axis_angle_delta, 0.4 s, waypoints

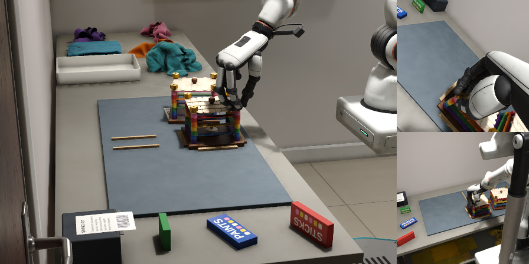R 528 35 139, 1 0 -100, 96 28 1, 8, tips 16 53 175, 34 77 176, 9 87 179, -15 61 79, -31 59 72. Base. Camera 981 1706 711, -18 -92 -36, -98 20 0

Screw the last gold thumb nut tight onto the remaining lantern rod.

position: 0.1 0.0 0.0; rotation: -0.03 0.05 -1.00 3.8; gripper: 0.0; thumb: 1.8 3.8 -1.7; index: -0.4 -1.4 -0.6; middle: -0.1 -2.5 -1.2; ring: 0.0 0.0 0.0; little: 0.1 0.0 0.0
base: 0.0 0.0 0.0
